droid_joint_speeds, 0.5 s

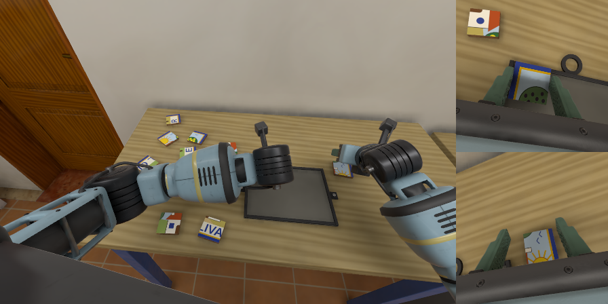R joints 59 26 -34 95 -163 72 35, 657 -230 61, 73 1 -69, -1 -100 -2, 68. L joints 78 10 -71 95 -164 96 77, 566 18 55, 64 10 -76, 16 -99 0, 54. Torso joints 446. Base. Head 14 47. Camera 168 19 519, 66 16 -73, 24 -97 0

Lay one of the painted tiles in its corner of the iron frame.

[-0.04, 0.12, -0.18, 0.00, 0.00, -0.15, 0.18, 0.38, 0.06, 0.07, -0.17, -0.03, 0.09, -0.15, 0.12, 0.59, 0.001, 0.000, 0.000, 0.000, 0.00, 0.00]
